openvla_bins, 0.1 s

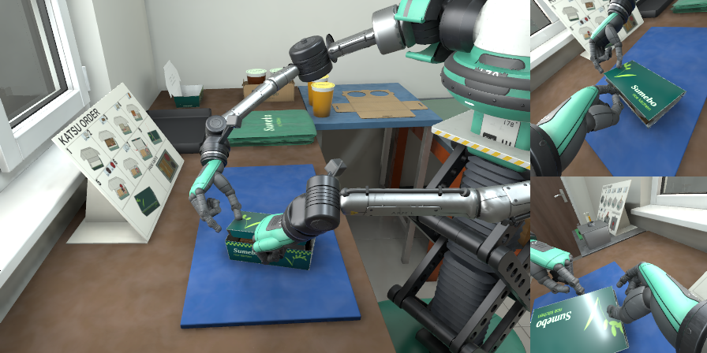R -80 91 828, 51 85 -10, -70 35 -62, 25, tips 15 19 125, 15 75 126, 6 44 74, -10 40 66, -21 39 60. L 40 149 751, 22 72 66, 87 17 -47, 0, tips 33 -78 95, 29 -110 121, 6 -40 64, -9 -37 59, -22 -38 55. Base. Camera 568, -3 -88 -48

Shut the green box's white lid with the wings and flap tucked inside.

128 129 128 128 128 128 67 128 128 128 128 128 128 128 128 128 128 128 128 128 128 128 128 129 128 128 128 128 0 128 128 128 128 129 128 128 128 128 128 128 128 128 128 128 128 128 128
